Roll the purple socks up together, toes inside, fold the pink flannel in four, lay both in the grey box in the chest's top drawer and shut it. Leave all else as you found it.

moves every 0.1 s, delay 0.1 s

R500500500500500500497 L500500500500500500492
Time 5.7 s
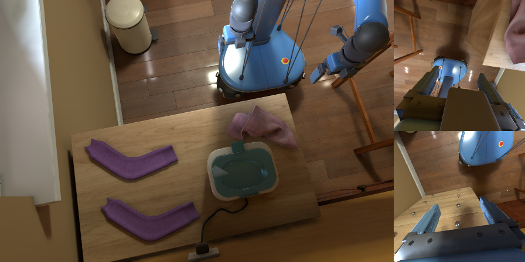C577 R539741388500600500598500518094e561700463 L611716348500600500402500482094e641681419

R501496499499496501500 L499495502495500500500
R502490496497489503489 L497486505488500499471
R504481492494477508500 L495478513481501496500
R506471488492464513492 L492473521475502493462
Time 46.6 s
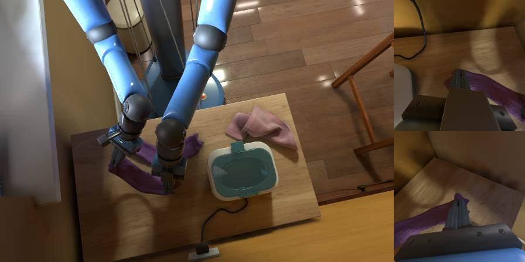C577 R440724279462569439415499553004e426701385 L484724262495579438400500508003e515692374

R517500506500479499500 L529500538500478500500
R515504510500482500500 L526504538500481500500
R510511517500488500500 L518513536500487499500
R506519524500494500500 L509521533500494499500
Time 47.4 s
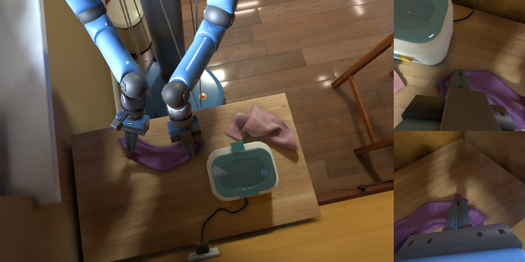C577 R448735293483569430403499523004e416700402 L498735290515579440403500475003e523700398

R500518509 L498518509
R500514504 L496514505
R500510502 L497510502
R500506501500499500509 L499506501501499500510
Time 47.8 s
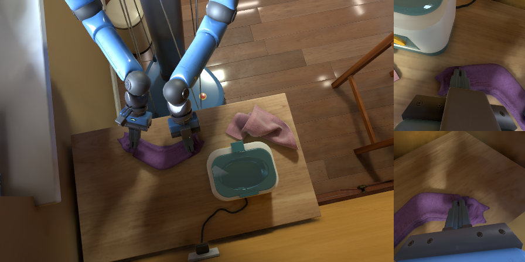C577 R449742296483569430403500523004e414699404 L497742294515579440403500475003e524700400

R499503501 L501503501501500500509
R497501501501500500521 L503502500500500500521
R496501501 L506502500
R495501500500500500534 L508502500500500500525
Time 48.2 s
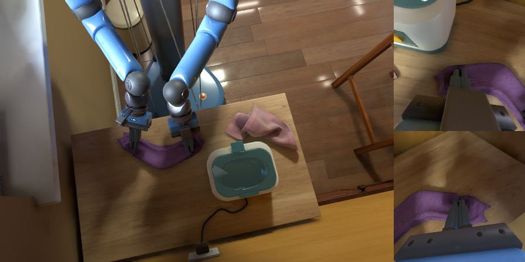C577 R448743297483569430403500523008e414699405 L497743294516578440403500475012e524700401

R495501499 L508502499
R495501499 L508502499
R496501500 L507501499
R497500500 L506500499
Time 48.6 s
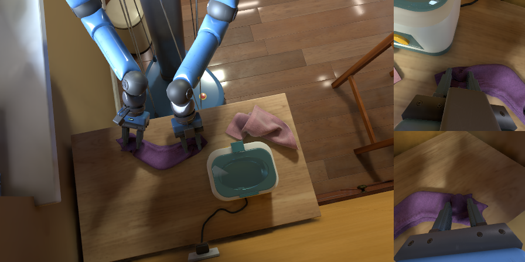C577 R446743297484569430403500523037e413699406 L501743294515578440403500475037e525700402

R498495499 L503496499
R498489500500500500504 L501489500501500500503
R496477502497499500500 L500478501
R492468505493497501522 L499471503500500500515
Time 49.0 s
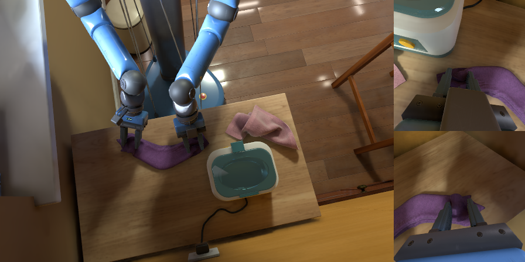C577 R445739297484569429403500522038e413698408 L502740294515579441403500475037e525700401

R483469510485493502500 L496475508
R475473515479490503526 L495483511500500500507
R478480514481490503500 L496489509
R487487510487493502500 L497494506
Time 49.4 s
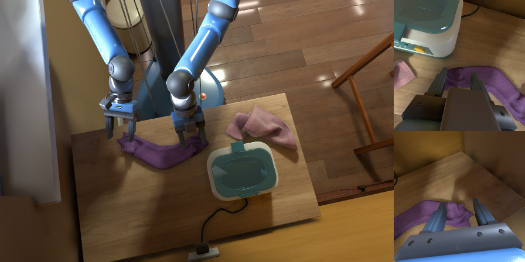C577 R437727302491550414401500511066e406692425 L500730297515579440403500475057e525700403

R494495504493497501500 L499498502
hold
hold
hold
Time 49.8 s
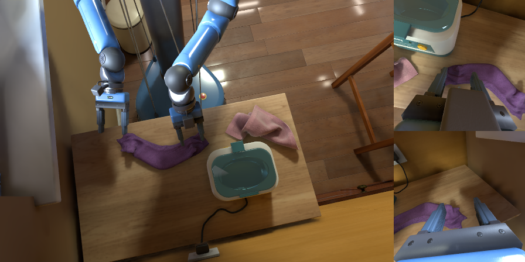C577 R435725304494542410400500507066e406690429 L500729298515579441403500475057e525700403

L500505498
L501512495
L502521492
L502528491
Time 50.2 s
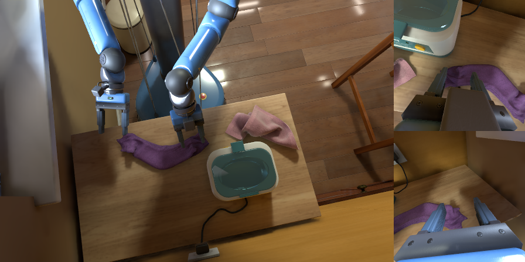C577 R435725304494542410400500507066e406690429 L500733296515579441403500475057e525700402

L501526494
L500519498
L500511500
R500499501 L500505501500500500490
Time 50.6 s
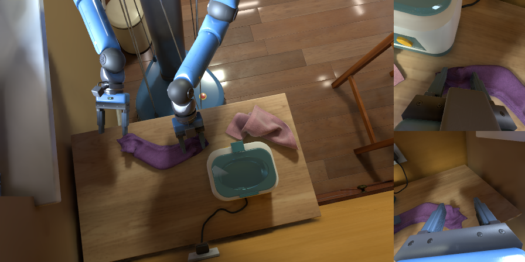C577 R435725303494542410400500507066e406690429 L500743294515579441403500475057e525700402

L501504501500500500490
L501504501500500500490
L501504500501500500490
L500504500501500500490
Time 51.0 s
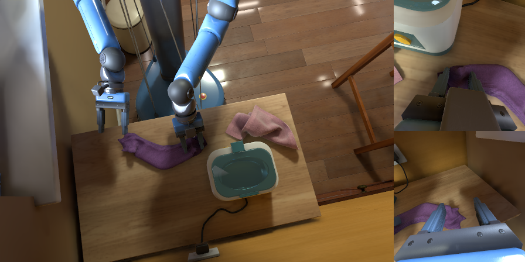C577 R435724304494542409400500507066e406690429 L500743294515578440403499475047e525700402

L500504501501500500490
L501504501501500500490
L502504501501500500490
L501504501501500500490
L501504501501500500490
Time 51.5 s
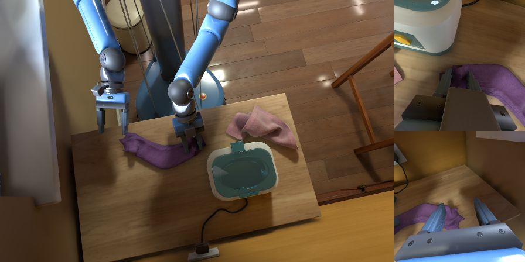C577 R435725304494542410400500507066e406690429 L500743294515578440403499475037e525700402

hold
L501504500501500500490
L501504500501500500490
L501504501501500500491
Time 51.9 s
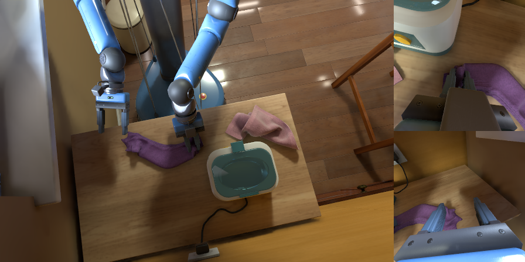C577 R435724304494542410400500507066e406690429 L501743294515578440403499475018e525700402

L501504501501500500491
hold
hold
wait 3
L499498499
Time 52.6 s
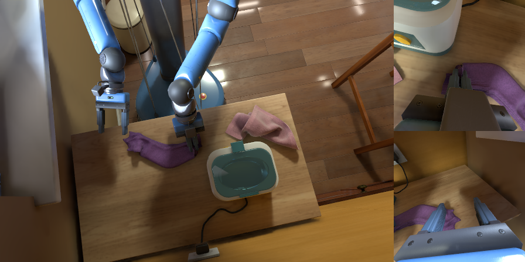C577 R435725304494542410400500507066e406690429 L500743294515578440403499475009e525700402

L496491497501502500500
L492479493500504500500
L488467491499504499495
L485461490499505499500
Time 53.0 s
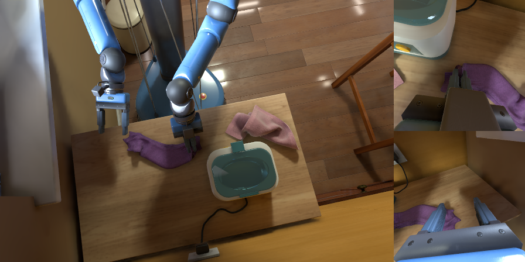C577 R435725303494542410400500507066e406690429 L497735291513578439402500479008e523700399

L484459489499506500500
L483459489499506500500
L483460488499506500500
L482462487499505500500
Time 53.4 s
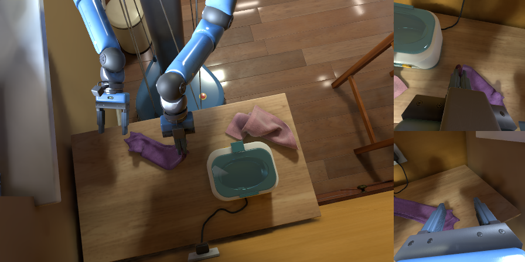C577 R435725304494542410400500507066e406690429 L490717287508577437401500488006e519698391

L481463486499505500500
L480465485499505500500
L479466484499504500500
L477467484499504500500
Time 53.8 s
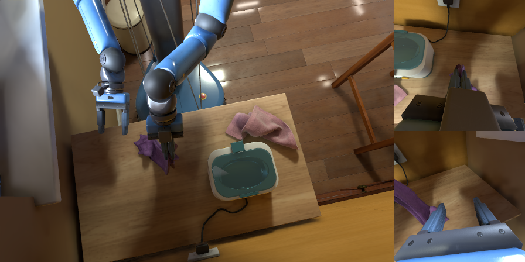C577 R435725304494542410400500507066e406690429 L481701280503576435400500495006e512694380

L477469484499504500500
L477470483498503500500
L476471483498503500500
L476471483499503501500
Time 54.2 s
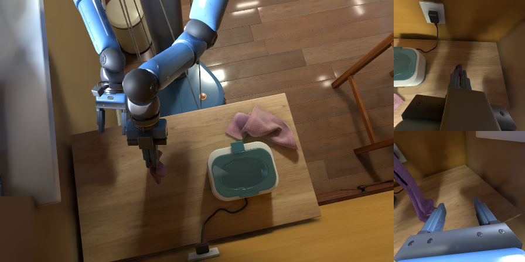C577 R435725304494542410400500507066e406690429 L470688273500575434400500500006e504687370

L476471483499503501500
L476471483499503500500
L476471483499503500500
L477472484499503500500
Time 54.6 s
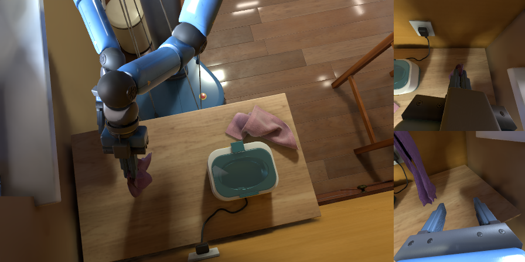C577 R435725304494542410400500507066e406690429 L460675265498574433400500504006e496677360

L479475486499503500500
L485482489499502500500
L491488493
L496494498499501500500
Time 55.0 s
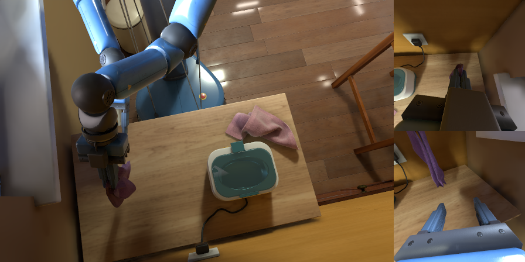C577 R435725304494542410400500507066e406690429 L453667260496573432400500506006e491670354

hold
hold
hold
hold
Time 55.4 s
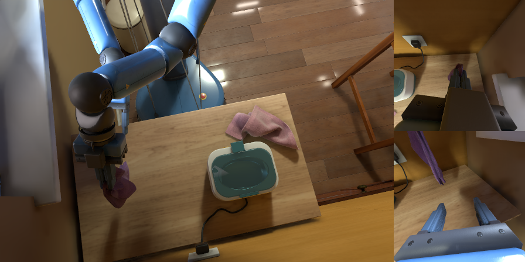C577 R435725304494542410400500507066e406690429 L452666260496573432400500507006e491670354

hold
hold
hold
hold
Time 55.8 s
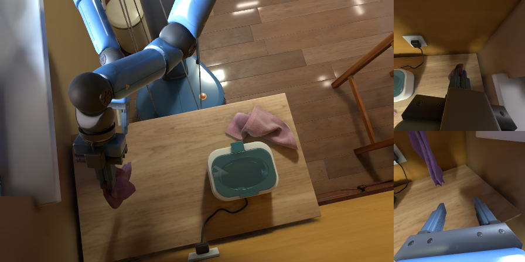C577 R435725304494542410400500507066e406690429 L452666260496573432400500507006e491670354

hold
hold
hold
hold
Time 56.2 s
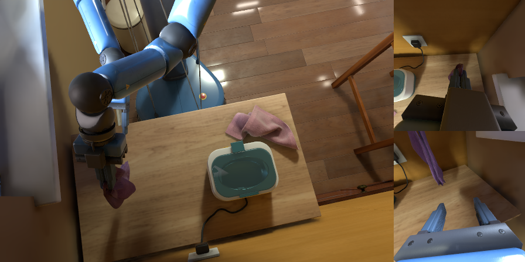C577 R435725304494542410400500507066e406690429 L452666260496573432400500507006e491670354

hold
hold
hold
hold
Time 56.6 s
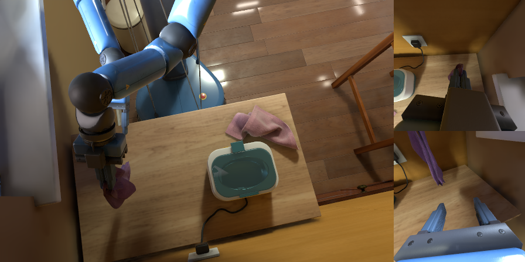C577 R435725304494542410400500507066e406690429 L452666260496573432400500507006e491670354

hold
hold
hold
hold
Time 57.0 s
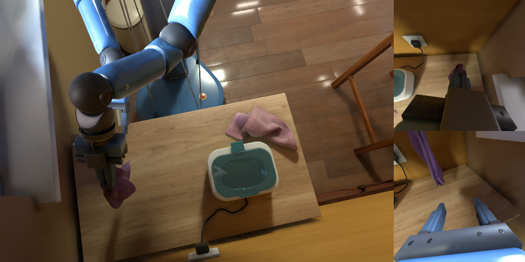C577 R435725304494542410400500507066e406690429 L452666260496573432400500507006e491670354

hold
hold
hold
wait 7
R503497496500499500500
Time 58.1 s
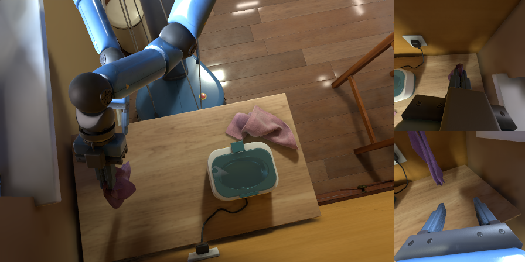C577 R435725304494542410400500507066e406690429 L452666260496573432400500507006e491670354

R507493491501498501496
R513487483502498502500
R518482476502497503493
R521478471502496504500
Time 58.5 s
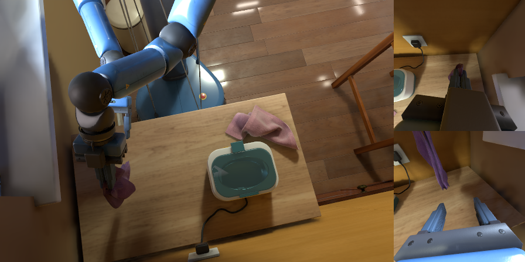C577 R440719296496544410400497503066e409694422 L452666260496573432400500507006e491670354

R522479469503495504500
R518488469502496503500
R511498469501498502500
R505506472
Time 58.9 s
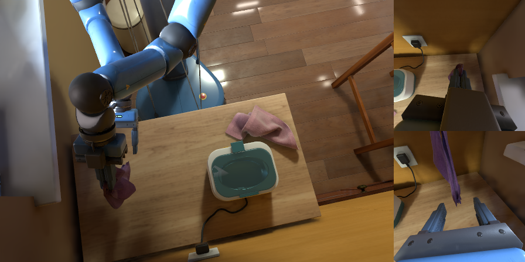C577 R448714282498546411400492498059e416699407 L453666260496573432400500507006e491670354

R501510475
R499512477
R499511479
R500508485
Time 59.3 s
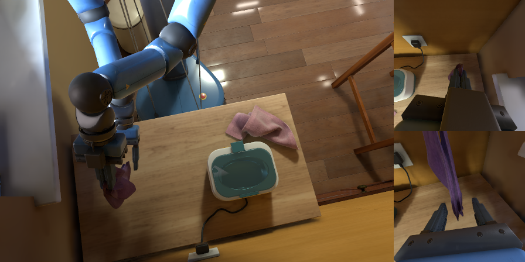C577 R448719272498547412400492498059e420700398 L452666260496573432400500507006e491670354

R500505491
hold
hold
R500499500500499500460
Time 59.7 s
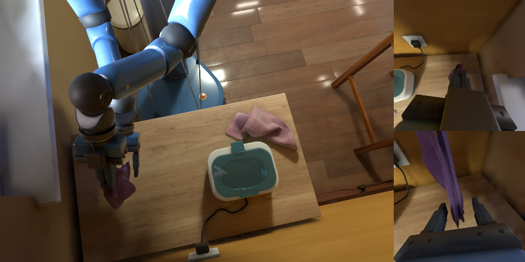C577 R447720269498547412400492498059e421701396 L453666260496573432400500507006e491670354

R500499500500499500460
R500499500500500500460
R500500500500500500460
R500500500500500500461
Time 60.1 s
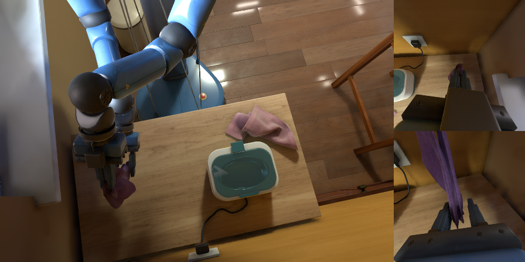C577 R447720269499547412400492497025e421701396 L452666260496573432400500507006e491670354

hold
hold
hold
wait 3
R501500500500502494500 L504501499501499501500
